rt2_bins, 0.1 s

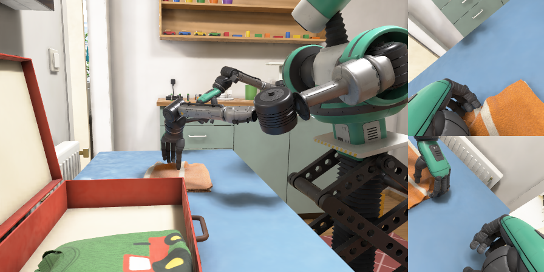R 442 -342 149, 0 1 -100, 98 18 0, 28, tips 15 25 124, 21 68 125, 4 69 125, -13 69 122, -27 71 109. L 575 -134 24, 0 1 -100, -4 100 1, 51, tips 15 -14 125, 21 -78 126, 4 -80 126, -13 -80 122, -28 -82 111. Base. Camera 630 948 304, -13 -98 -17, -99 13 1

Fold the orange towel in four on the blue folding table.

0 128 128 128 128 128 128 181 128 128 128 128 128 128 128 128 128 128 128 128 128 128 128 128 127 128 128 128 128 96 128 126 128 128 128 128 128 128 128 128 128 128 128 128 128 128 128 128
